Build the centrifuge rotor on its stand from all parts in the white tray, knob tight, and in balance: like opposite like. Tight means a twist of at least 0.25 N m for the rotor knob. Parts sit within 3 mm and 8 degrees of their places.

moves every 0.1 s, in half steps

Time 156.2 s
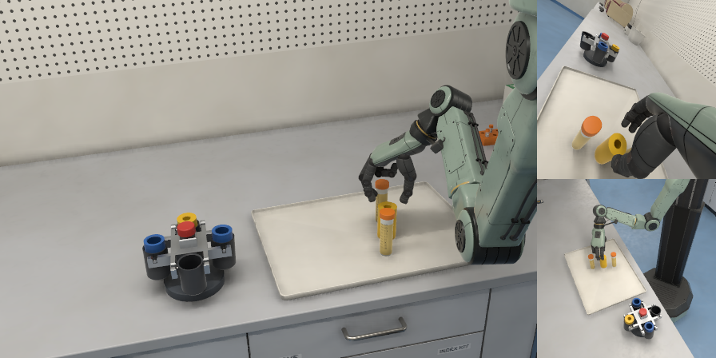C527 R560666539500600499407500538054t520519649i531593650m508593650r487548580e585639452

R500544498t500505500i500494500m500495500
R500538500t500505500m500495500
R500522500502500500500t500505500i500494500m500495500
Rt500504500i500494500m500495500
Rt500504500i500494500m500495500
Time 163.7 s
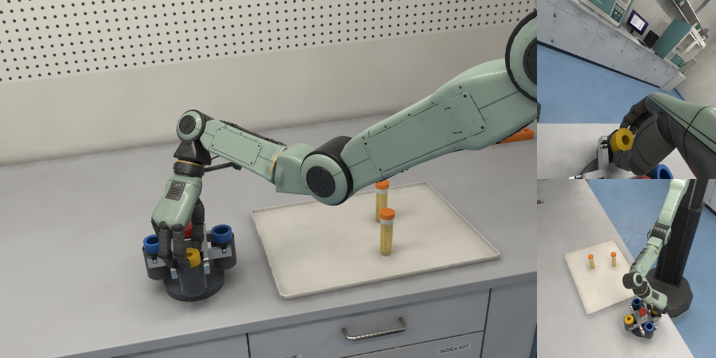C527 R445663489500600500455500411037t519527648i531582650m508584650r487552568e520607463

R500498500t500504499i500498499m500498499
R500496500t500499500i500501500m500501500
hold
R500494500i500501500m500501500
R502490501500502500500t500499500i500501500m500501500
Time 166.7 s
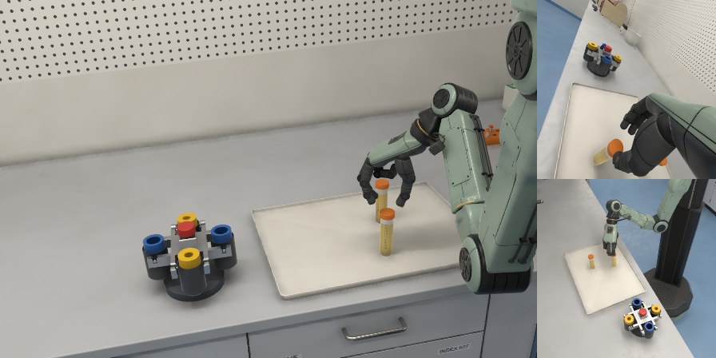C527 R556656521499600501411499545043t519525649i531587650m508587650r487549580e583644439

hold
R499500502
R499500502500500498500
hold
hold
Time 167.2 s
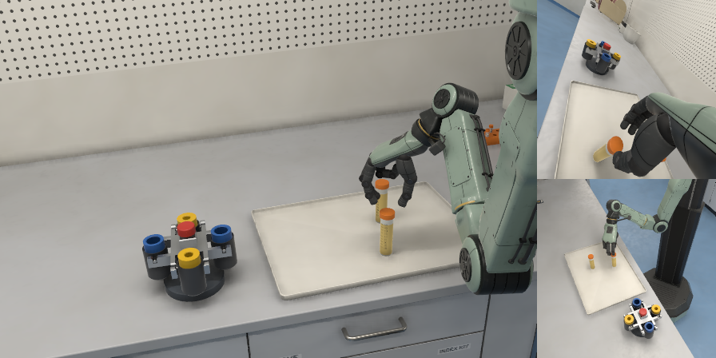C527 R556656522500600500411500546043t519525649i531587650m508587650r487549580e584644439

hold
R500518500
R500536500t500502500i500498500m500498500
R500542498t500505500i500495500m500495500
R500536500i500495500m500495500
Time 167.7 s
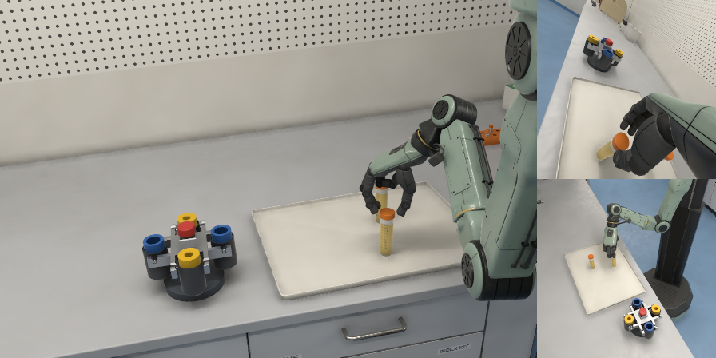C527 R556664522500600500411500546037t520528649i531584650m508584650r487549580e583644436

R500522500t500504500i500495500m500495500
Rt500504500i500495500m500495500
Rt500504500i500495500m500495500
Rt500504500i500494500m500495500
Rt500501500i499499500m500499500
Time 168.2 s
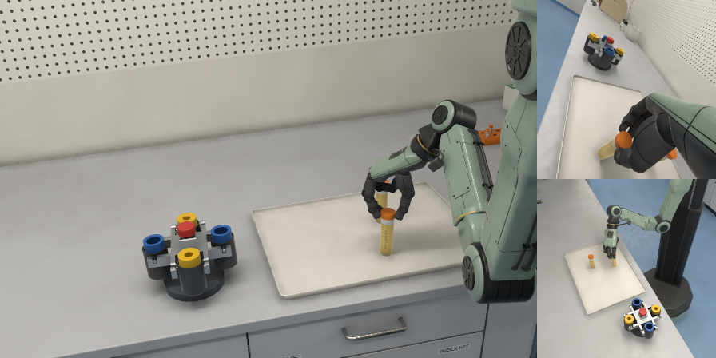C527 R556665522500600500411500546028t520530649i531578651m508578650r487549580e583645435

Rt500508498i499497499m500497498r500500499
Rt501515496i499494498m500495497r500500496
Rt502519495i499491497m499492497
Rr500500496
Ri498490497m500491497r500500497
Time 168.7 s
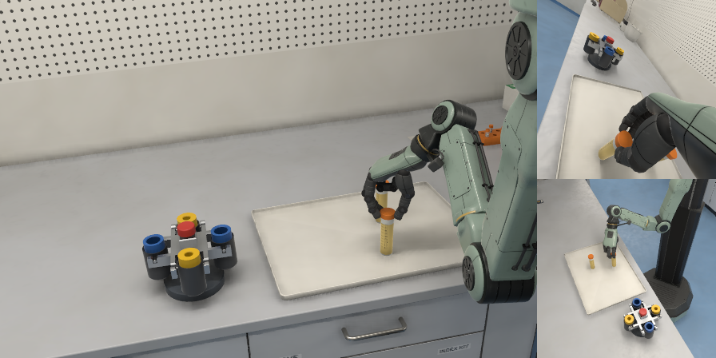C527 R556665522500600500411500546026t520533648i531578650m508578650r487549575e583645435

Rr500500497
R500482498r500500497
R500454498504500501500r500501497
R496426499507500502500
R489406497509500502500t501518495r500501497
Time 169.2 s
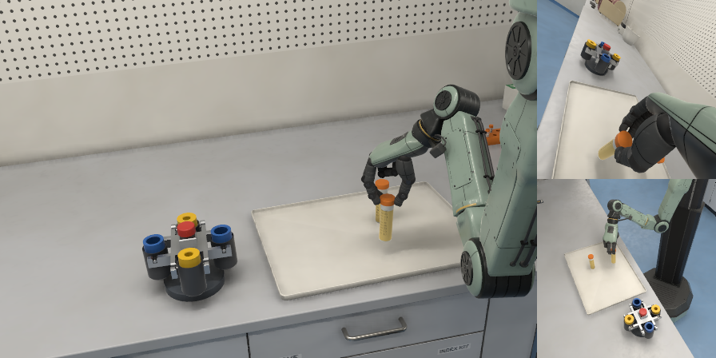C527 R556653521499600504411497546026t520533648i531578650m508578650r487550571e584644437

R480398495509500502500
R470400495509500504500
R453410493508498506500m499492497r500501498
R436422491508498506500
R419444489505500505500
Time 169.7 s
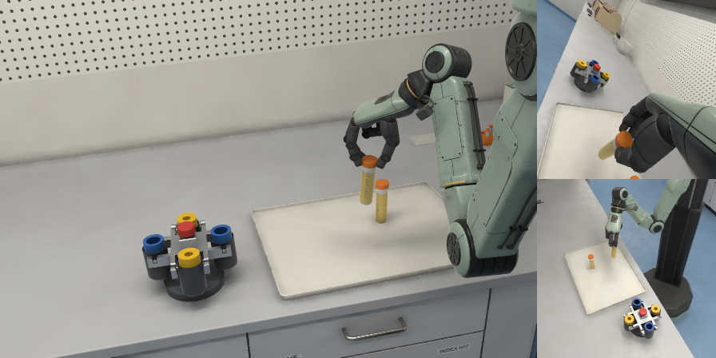C527 R545631520496599512411490545026t519533648i531578650m508578650r487551568e580641447

R404466487503500505500
R398482486501500506500
R398492486501500506500
R398496486501500506500
R396498487501500506500
